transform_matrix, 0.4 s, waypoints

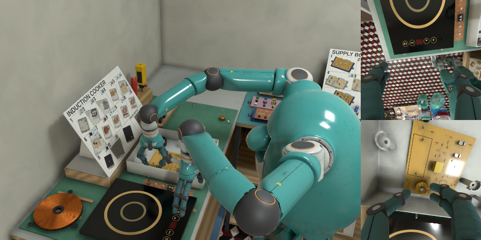R 549 19 56, -5 -1 -100, -98 -18 5, 38, tips 0 -30 145, 12 26 147, -12 26 146. L 346 289 198, 0 -1 -100, -26 -96 1, 126, tips 0 75 145, 12 -74 147, -12 -74 147. Base. Camera 205 1040 976, 19 -81 -55, -97 -23 1
right matrix: 0.177 -0.983 -0.045 0.549 -0.984 -0.177 -0.009 0.019 0.001 0.046 -0.999 0.056; gripper: 0.038; thumb: 0.000 -0.030 0.145; index: 0.012 0.026 0.147; middle: -0.012 0.026 0.146
left matrix: 0.965 -0.263 -0.005 0.346 -0.263 -0.965 -0.007 0.289 -0.002 0.008 -1.000 0.198; gripper: 0.126; thumb: 0.000 0.075 0.145; index: 0.012 -0.074 0.147; middle: -0.012 -0.074 0.147
base: 0.000 0.000 0.000

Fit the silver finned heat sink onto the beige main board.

right matrix: 0.450 -0.892 -0.045 0.566 -0.893 -0.450 -0.011 -0.022 -0.010 0.046 -0.999 0.120; gripper: 0.036; thumb: 0.000 -0.027 0.145
left matrix: 0.965 -0.263 -0.004 0.346 -0.263 -0.965 -0.007 0.289 -0.002 0.008 -1.000 0.198
